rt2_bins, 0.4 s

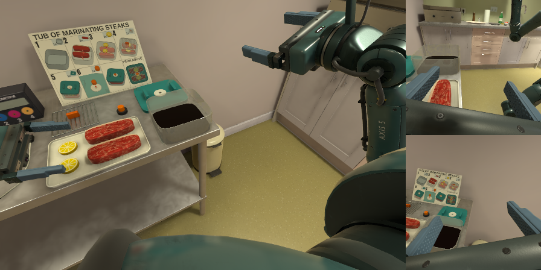R 435 -319 1189, 98 17 -13, 20 -91 36, 110. L 488 158 996, -7 -98 -16, -98 10 -17, 110. Base. Head -23 45. Camera 103 -30 1317, 65 -27 -71, -39 -92 0

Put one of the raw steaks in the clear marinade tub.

0 128 128 128 128 128 128 0 128 128 128 128 128 128 0 148 98 132 128 128
